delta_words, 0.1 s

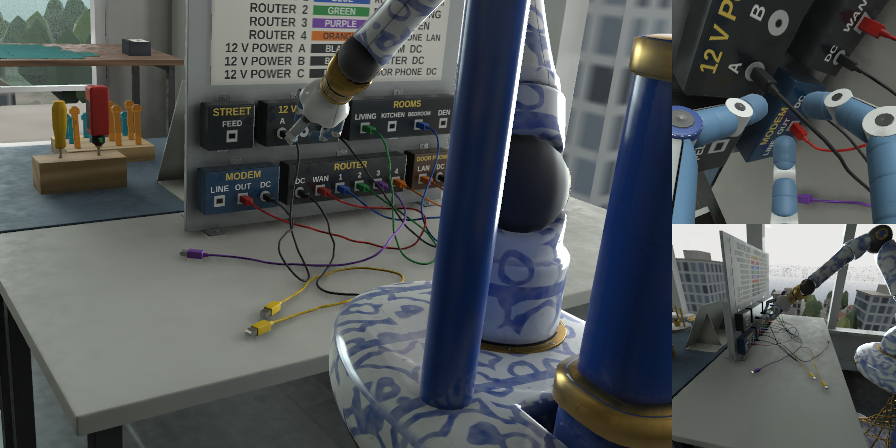R -41 293 1405, -36 62 69, 32 78 -53, 30, tips 0 -22 146, 20 11 146, -21 12 147. Base. Camera 1315, 2 32 95, 100 -7 0

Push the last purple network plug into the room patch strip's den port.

R right 24 near 51 tipnear 1 ccw 6 close 1t500499501i499500500m501499500 B500500500
